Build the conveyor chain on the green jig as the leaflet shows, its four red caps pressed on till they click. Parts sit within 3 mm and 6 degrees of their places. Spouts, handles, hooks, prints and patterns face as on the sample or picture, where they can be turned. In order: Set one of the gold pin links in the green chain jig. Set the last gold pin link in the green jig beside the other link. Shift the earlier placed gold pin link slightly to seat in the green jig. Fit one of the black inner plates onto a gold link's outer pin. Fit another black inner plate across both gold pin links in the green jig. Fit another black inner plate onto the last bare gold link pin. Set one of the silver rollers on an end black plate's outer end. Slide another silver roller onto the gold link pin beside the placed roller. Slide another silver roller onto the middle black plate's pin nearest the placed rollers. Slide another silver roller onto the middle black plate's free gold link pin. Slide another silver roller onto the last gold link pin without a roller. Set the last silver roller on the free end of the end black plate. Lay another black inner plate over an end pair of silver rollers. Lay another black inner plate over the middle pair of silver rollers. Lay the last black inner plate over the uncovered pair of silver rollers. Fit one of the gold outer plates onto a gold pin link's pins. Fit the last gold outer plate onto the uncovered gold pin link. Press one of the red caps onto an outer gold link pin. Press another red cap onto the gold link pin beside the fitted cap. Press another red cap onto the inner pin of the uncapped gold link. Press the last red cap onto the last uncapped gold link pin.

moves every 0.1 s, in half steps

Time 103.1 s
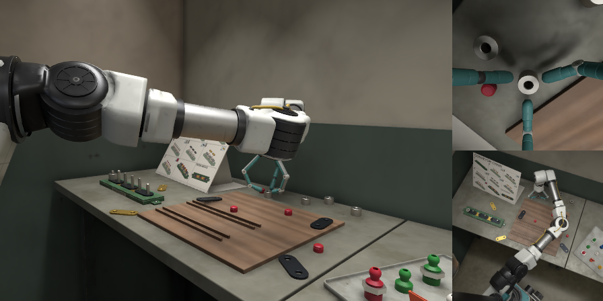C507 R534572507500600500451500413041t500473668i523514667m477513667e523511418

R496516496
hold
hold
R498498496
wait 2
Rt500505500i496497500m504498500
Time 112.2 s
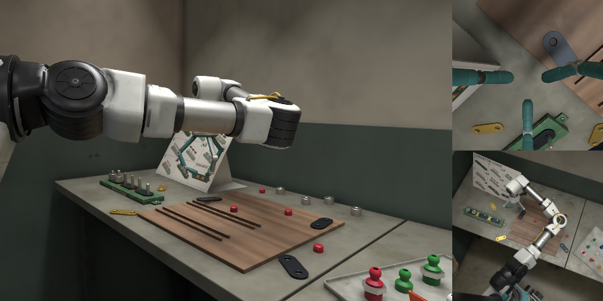C507 R484557499499600500440500420041t500473667i523513667m477514667e522505423

R641506466500542498500
R641506468500542498500e512550441
R641506470498542498500e514518445
R642508474498542498500e516494449
R642508476500540498500e513492457
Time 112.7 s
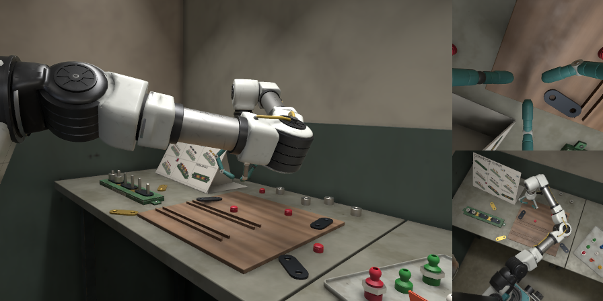C507 R513560493499600500419499442041t500473667i523513667m477514667e525515410

R642510478500540498500e508498469
R642512482500540496500e503506480
R641514484500542496500e501504492
R639518486500542498500e500498500
R637522488500540498500
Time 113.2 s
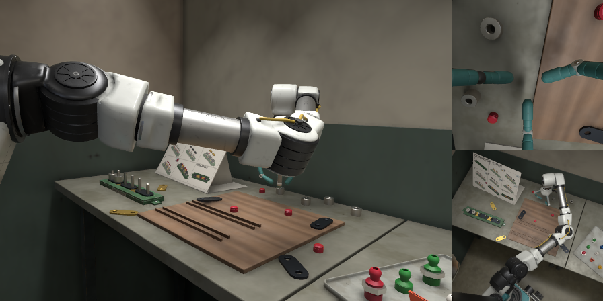C507 R542563490499600500405499468041t500473667i523513667m477514667e526516405

R629526491500536498500
R605528493500530498500
R575528495502522496500
R542518495
R518508495500506498500
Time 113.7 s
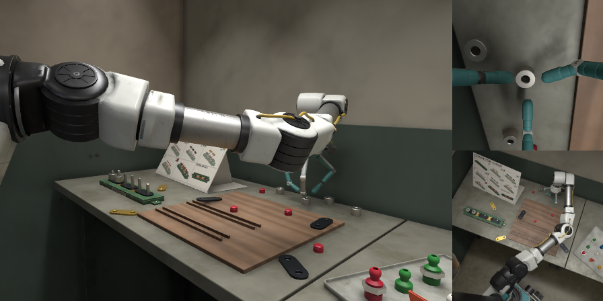C507 R560569489500600500401500484041t500473667i523513667m477514667e526514407

R506500496500502498500
hold
hold
hold
R496510498
R496522500
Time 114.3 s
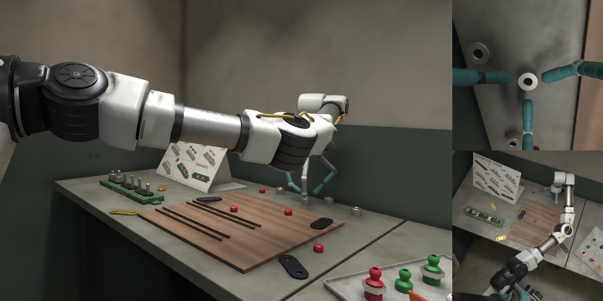C507 R561569489500600500401500485041t500473667i523513667m477514667e526514407

R496528500
R498526500
R498518498
hold
hold
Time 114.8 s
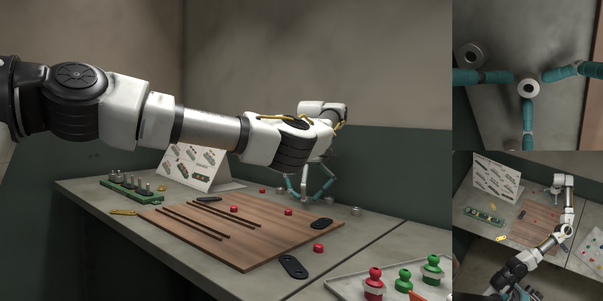C507 R561575490500600500401500485041t500473667i523513667m477514667e526515407

hold
hold
Rt500504500i496498500m504497500
hold
Rt500504500i496498500m504498500
Rt500504500i496498500m504498500
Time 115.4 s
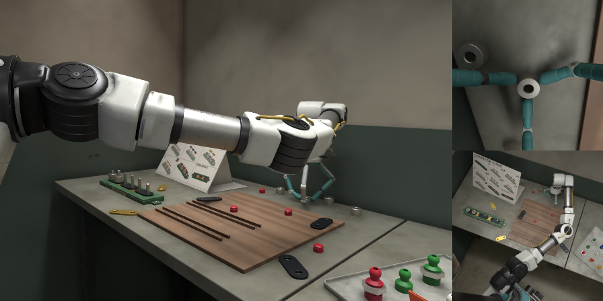C507 R561575490500600500401500485031t500478667i519511667m481511667e526515407

Rt500504500i496498500m504498500
Rt500504500i496497500m504498500
Rt500504500i501500500m501500500
Rt500501499i498499499m502499499
Rt500503498i494497497m505497497
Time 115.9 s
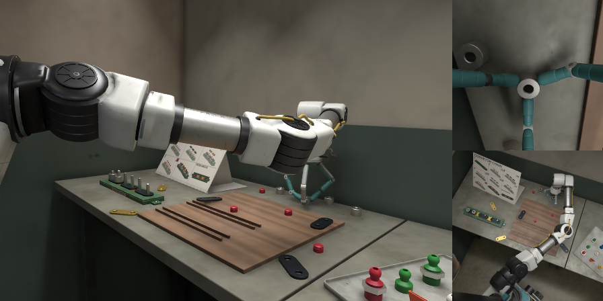C507 R561575490500600500401500485026t500481667i517510667m484510668e526515407

Rt500505496i491495495m508495495
hold
Ri493496496
R494486496t500505498i493496497m507496497
R490472495500498500500
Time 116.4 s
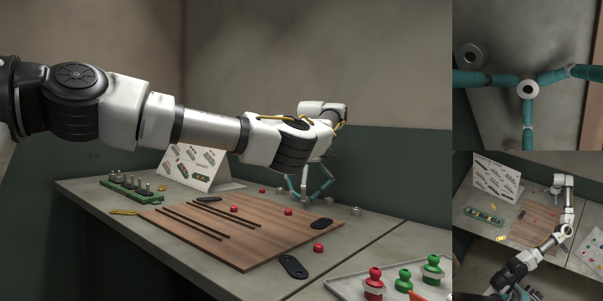C507 R561574490500600500401500485024t500482666i516509667m484509667e526515407

R468458496500492500500
R434452493500482500500
R400452495500470500500
R376458493500464500500
R364462496500458502500
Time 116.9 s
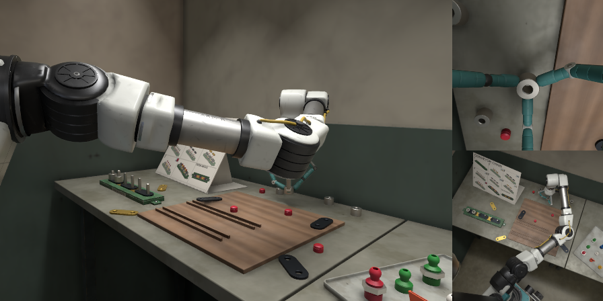C507 R544566490501600501405501469024t500482666i516509667m484509667e526517404

R360468498500458502500
R358470500500456502500
R358474502498456502500
R357476506498456502500e498482526
R357476510500456502500e498472534
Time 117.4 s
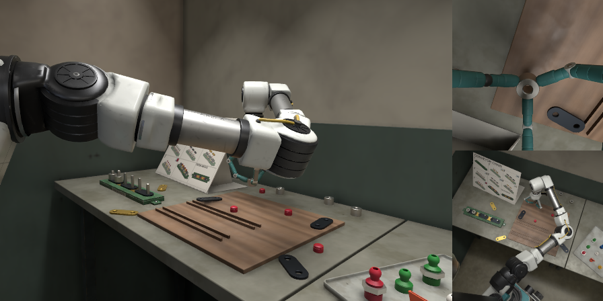C507 R516561491501600500419501441024t500482666i516509667m484509667e526517406

R357478512500456502500e497464538
R357478514500456502500
R359480516500456502500
R358482520500456502500
R360484522500456504500
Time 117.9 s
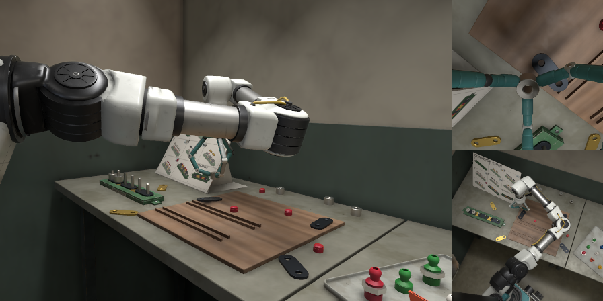C507 R487557495501600500441501419024t500482666i516509667m484509667e524508416

R360484526500456504500
R360484528500456502500
R359484530500456502500
R361486534500456502500
R363488536500456502500e441428590
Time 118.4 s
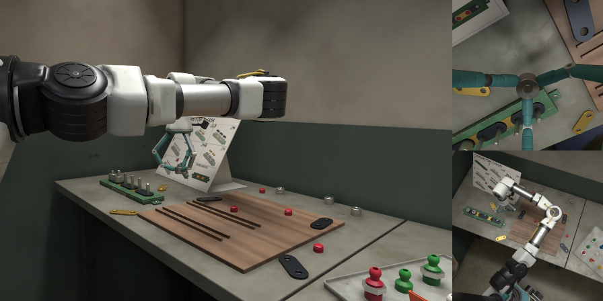C507 R458555502500600499469499405024t500482666i516509667m484509667e517492433

R363490540502458502500e431432589
R363492542502456502500e421440591
R362494544502456502500
R364496546500456502500
R368500549500458502500e398442579
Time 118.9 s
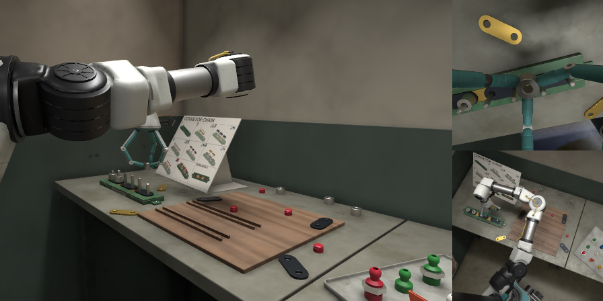C507 R431554511500600499500499400024t500482666i516509667m484509667e500478452

R372504549500458502500e395444571
R389508544502464502500e402454559
R415516536502472502500e423474545
R446516522502482502500
R473512510
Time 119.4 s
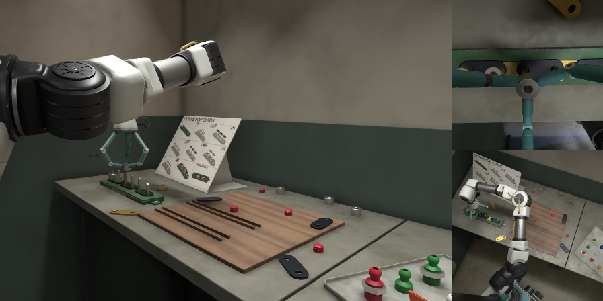C507 R412557520500600499521499402024t500482666i516509667m484509667e481469464

hold
hold
R498496498502500500500
hold
R498496498
R500502496
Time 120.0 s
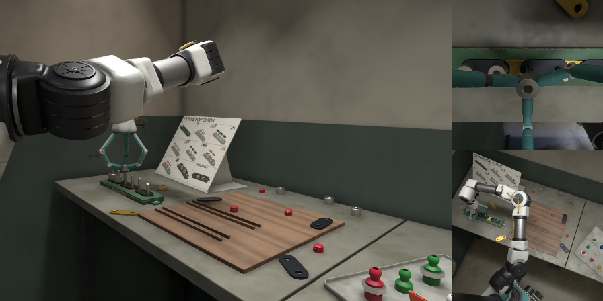C507 R411557520499600500522500402024t500482666i516509667m484509667e480469465

R502510496500500498500
R502520496
R500528496e490498505
R498536496e487500507
R498540496
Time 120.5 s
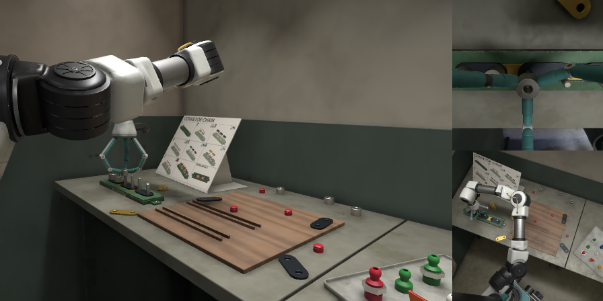C507 R411562520500600499522499402024t500482666i516509667m484509667e479469465

R498542498
R500538498
R500524498
hold
hold
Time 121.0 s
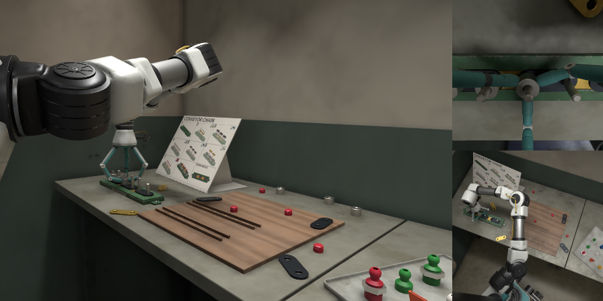C507 R411569520500600500522500402024t500482666i516509667m484509667e478470466

R498498496
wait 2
R498498498t500502499i496498498m504498498
Rt500499500i499500500m501500500
Ri501500500m499500500
Rt500499500i501501500m499501500
Rt500498500i502501500m498501500
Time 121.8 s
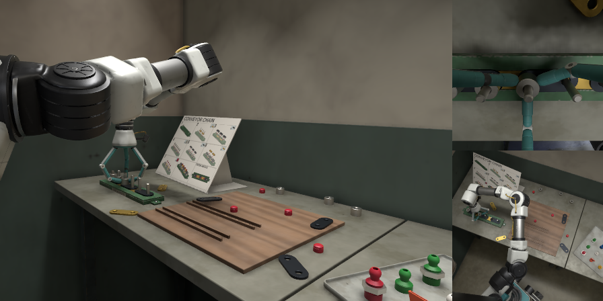C507 R411569520500600500522500402027t500480666i517510667m483510667e478470466

R500494496t500497500i502501500m498501500
R500474496t500494500i506503500m494503500
R504452496500502500500m495503500
R523434490500512498500t500497501
R549432481502522498500t500499501
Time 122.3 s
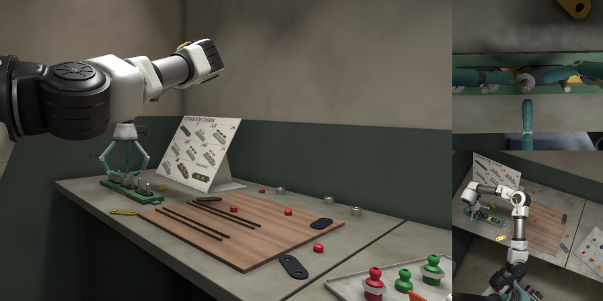C507 R413562519500600500519500402040t500474667i523513667m477513667e479468465

R576444471502534498500e567498455
R595462467502542498500
R603478461502548496500
R607488458502550496500
R607492456504550496500
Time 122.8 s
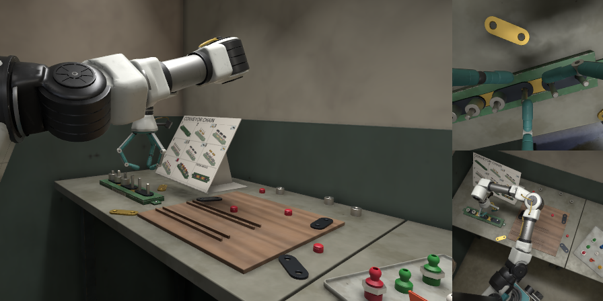C507 R433556513502600502488502401041t500474667i523514667m477513667e495469453

R608494454504550496500
R605496455504550498500
R605498455504550498500
R605500457504550498500
R605500457504548496500
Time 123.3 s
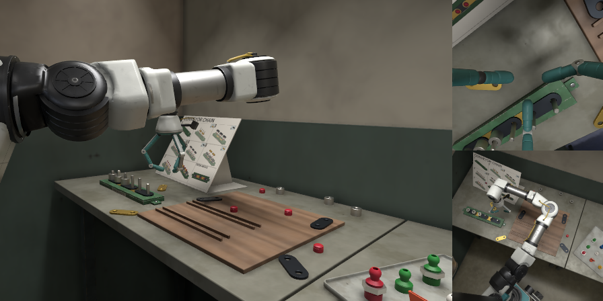C507 R456556504503600504454505411041t500474667i523514667m477513667e513481437

R607502460504548496500
R607502464504548498500
R607504466504550498500e531624436
R606504470504550498500
R608506474504550496500
